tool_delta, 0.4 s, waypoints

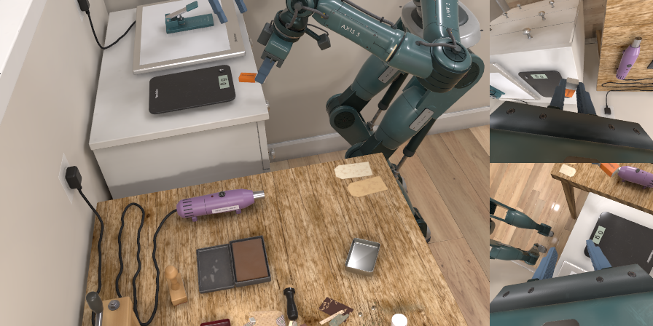R -107 604 1246, 32 88 -35, -73 0 -68, 56. L -41 648 1023, -48 86 14, -27 0 -96, 21. Camera 1628, -8 66 74, 99 12 0

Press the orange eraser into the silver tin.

R513519508486514523494 L458435516531500555479
